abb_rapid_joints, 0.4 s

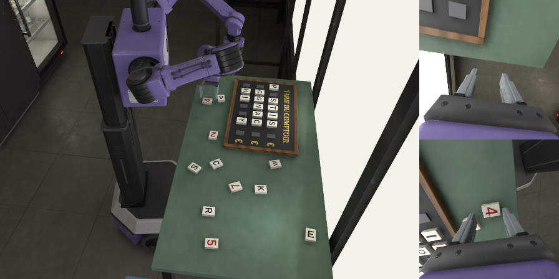R joints 110 1 63 114 -62 -69 48, 300 59 865, 0 0 -100, -97 24 0, 58. L joints 120 67 47 120 68 84 -78, 430 285 892, 0 0 -100, -98 21 0, 51. Torso joints 741. Base. Camera 236 -1225 1896, 4 70 -72, 100 -5 1
T_ROB_R: MoveAbsJ [109.8,1.5,63.3,114.1,-61.7,-69.3,48.1], vmax, fine, tool0;
T_ROB_R: g_MoveTo 58.3;
T_ROB_L: MoveAbsJ [119.9,66.6,47.1,119.9,68.2,84.5,-77.9], vmax, fine, tool0;
T_ROB_L: g_MoveTo 51.3;
Set_torso [741.1];
Set_base [0.0,0.0,0.0];

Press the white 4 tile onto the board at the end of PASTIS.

T_ROB_R: MoveAbsJ [109.1,0.8,62.8,114.3,-62.7,-68.6,48.8], vmax, fine, tool0;
T_ROB_L: MoveAbsJ [120.0,66.6,47.1,119.9,68.2,84.6,-77.9], vmax, fine, tool0;
